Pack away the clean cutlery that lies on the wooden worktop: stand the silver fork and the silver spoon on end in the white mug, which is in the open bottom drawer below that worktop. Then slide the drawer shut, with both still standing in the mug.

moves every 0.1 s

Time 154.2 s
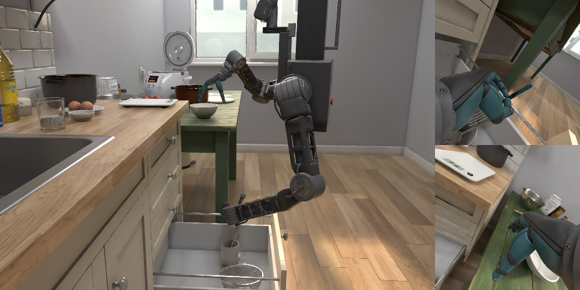C514 R495564712495600495401495515096t515488623i521606624m504606625r487607622e562563778 L526683662556543570578500437000t518464607i519447607m507456568r490459561e580619567

hold
hold
hold
L500510501498499499500
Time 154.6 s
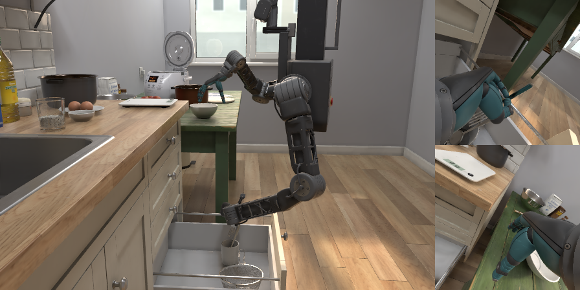C514 R495564712495600495401495515096t515488623i521606624m504606625r487607622e563564778 L526683661556544570578500438000t518464607i519447607m507456568r490459561e580619567

L499520500496498498500
L498524499496498498500
L498524498
L498524497
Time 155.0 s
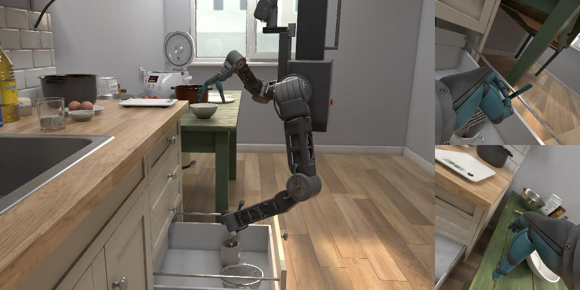C514 R495564712495600495401495515096t515488623i521606624m504606625r487607622e563564778 L525694661556546569579495439000t518464607i519447607m507456568r490459561e578621571

L498523497
L497523496e486504509
L496523496e482503506
L496522496e484502507
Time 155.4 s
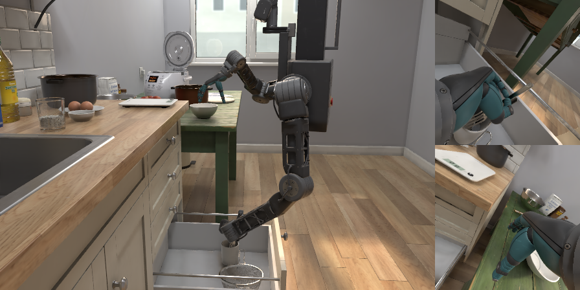C514 R495564712495600495401495515096t515488623i521606624m504606625r487607622e562564778 L524704659556546569579495439000t518464607i519447607m507456568r490459561e572623575

L498519497
L500515499
L501512500
L500507501
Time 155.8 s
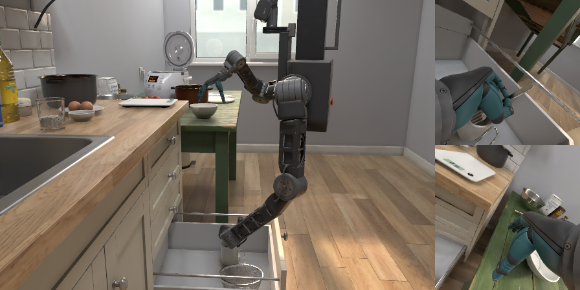C514 R495564712495600495401495515096t515488623i521606624m504606625r487607622e562564778 L523710659556546569579495439000t518464607i519447607m507456568r490459561e567624579

Lt501495497
hold
Lt500493496i501505499m500500499
Lt500495497i501504499r500500499
L500501499t500498499i500501500r500500499
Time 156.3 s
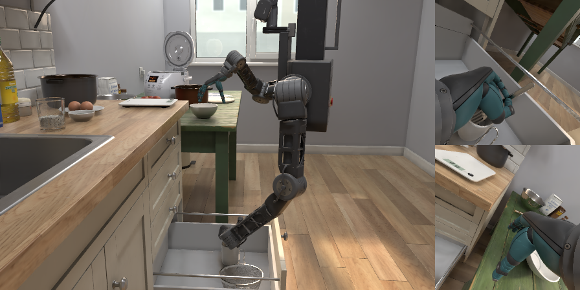C514 R495564712495600495401495515096t515488623i521606624m504606625r487607622e563564778 L523710659556546569579495439000t519465607i519447607m507456568r490459560e567624580

L499500498t500501500i500498500m500500501r500500501
Lt500503500i499496500r500500501
L499499498t500505501i499494500
L499498498t499514500i498484500m500500502r500500502
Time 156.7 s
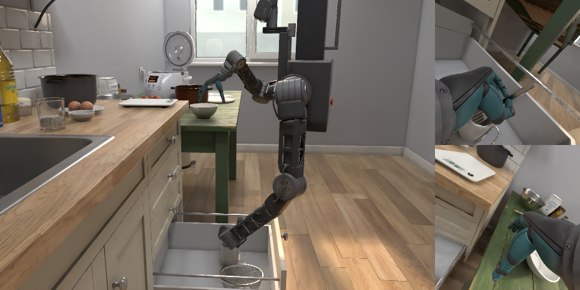C514 R495564712495600495401495515096t515488623i521606624m504606625r487607622e563564778 L523710658556546569579495439003t519468607i519443607m507456568r490459561e567624579

L498497497t498511500r500501504
L496495494t498506500m500500504
L493491491500499500500t499500499m500500504r500500503
L491483490
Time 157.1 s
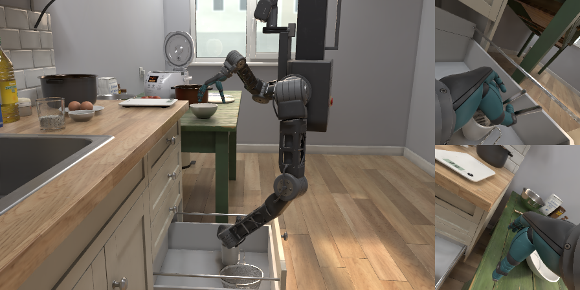C514 R495564712495600495401495515096t515488623i521606624m504606625r487607622e563564778 L521708656555546569580495440020t517478607i517430607m507456573r490460565e568623577

L490475489500500500500
L490467491500502500500
L491461493500503500500
L496459497499504501500
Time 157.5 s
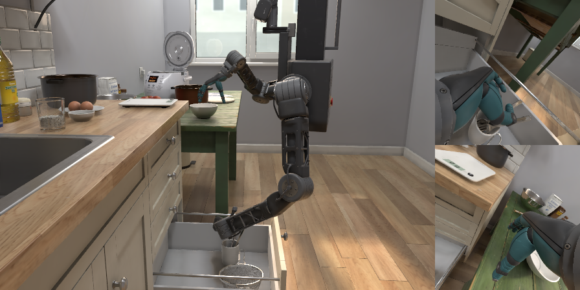C514 R495564712495600495401495515096t515488623i521606624m504606625r487607622e563564778 L517694652557547568578495438019t517477606i517429607m507456574r490460566e570620566

L503461499497505503500
L511468500495506506500
L518476501494507508500
L524483501492508509500e504487476
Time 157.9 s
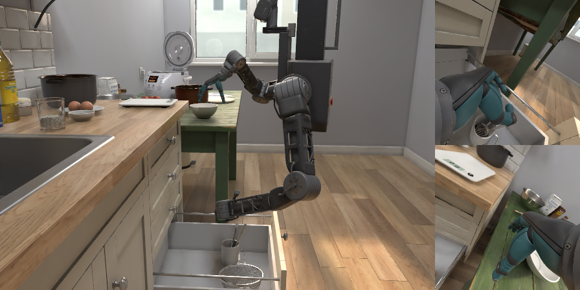C514 R495564712495600495401495515096t515488623i521606624m504606625r487607622e563564778 L521680651558556559573497432019t517477606i517429607m507456574r490460566e573615555

L528488501491509511500
L531491501490510512500
L533493501490510512500
L533493502490509512500
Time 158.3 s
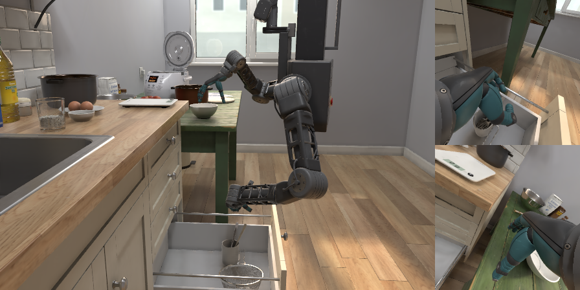C514 R495564712495600495401495515096t515488623i521606624m504606625r487607622e563564778 L534677651554573542564498423019t517477606i517429607m507456574r490460566e576610546

L532493502490509512500
L532493501489509512500
L533493501489510512500
L533493501489510512500
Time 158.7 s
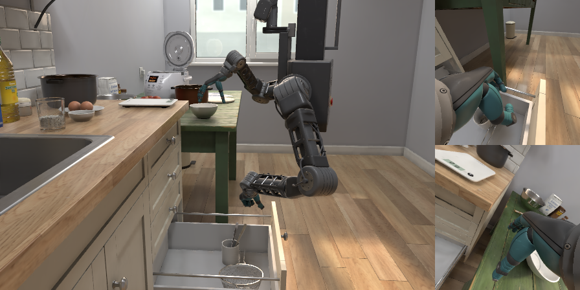C514 R495564712495600495401495515096t515488623i521606624m504606625r487607622e563564778 L548674650543587523553496415019t517477606i517429607m507456574r490460566e583607544

L533494501489509512500
L533494501490509512500e530495508
L533494501490510512500e530494509
L533494501489510512500e529493509
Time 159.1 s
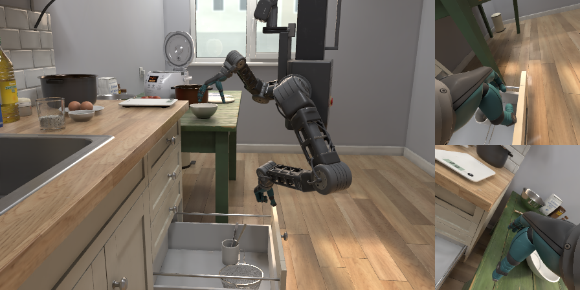C514 R495564712495600495401495515096t515488623i521606624m504606625r487607622e562564778 L561672650528596504542491410019t517477606i517429607m507456574r490460566e595604547

L533494501489509513500e528492510
L533494501489509513500
L533494501489509512500
L533495501489509512500
